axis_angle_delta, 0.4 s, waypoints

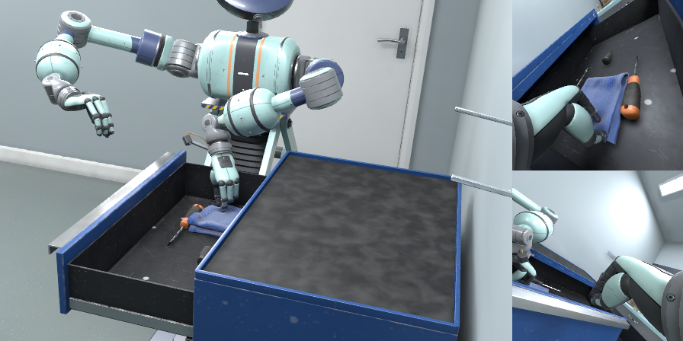R 574 -217 227, 30 64 -71, 31 64 70, 0, tips 15 41 124, 22 51 126, 4 50 125, -12 51 122. L 473 65 26, 0 1 -100, -77 -64 -1, 8, tips 15 -30 124, 15 -63 126, 7 -44 74, -10 -40 66. Camera 1979 574 779, -89 -25 -38, -29 96 6

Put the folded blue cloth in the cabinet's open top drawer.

right position: 0.0 0.0 0.0; rotation: 0.14 0.63 -0.76 0.2; thumb: 0.1 0.4 -0.2; index: -0.1 -0.3 -0.2; middle: 0.0 0.0 -0.1; ring: 0.0 0.1 0.0
left position: 0.5 0.4 -0.1; rotation: 0.71 -0.70 0.10 0.8; gripper: 0.0; thumb: 0.1 -1.4 -0.4; index: 0.2 1.4 -0.4; middle: 0.0 0.0 -0.4; ring: 0.0 0.0 -0.4
